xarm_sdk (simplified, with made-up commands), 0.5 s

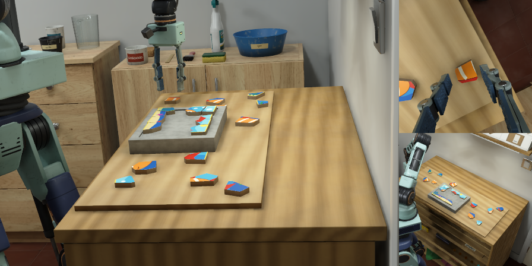R 175 490 72, -1 0 -100, -97 -25 1, 55. Base. Camera 1460 -954 491, -61 74 -29, 78 62 -7
arm.set_servo_cartesian([174.6, 490.1, 72.3, 179.2, 0.2, -75.3])
arm.set_gripper_position(337)
base.move(0.0, 0.0, 0.0)

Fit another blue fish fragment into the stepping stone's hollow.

arm.set_servo_cartesian([174.9, 490.5, 41.8, 179.2, 0.2, -75.8])
